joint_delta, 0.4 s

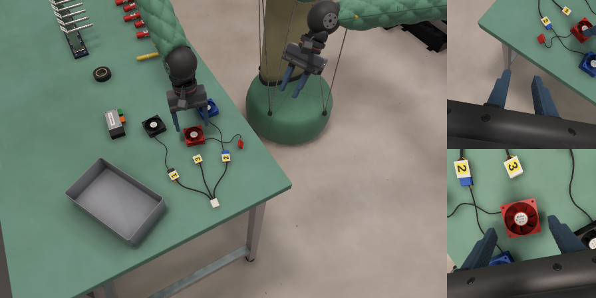R joints -3 115 -27 112 99 -41 21, 584 -706 908, 24 -3 -97, -8 -100 1, 78. L joints 90 -2 -91 98 63 -63 48, 635 -417 1004, 31 -50 -81, -85 -53 0, 33. Torso joints 637. Camera 1213 -788 1720, -53 15 -84, 32 95 -3

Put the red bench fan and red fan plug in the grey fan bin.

R502500498501500502501500 L502505502507503497500500
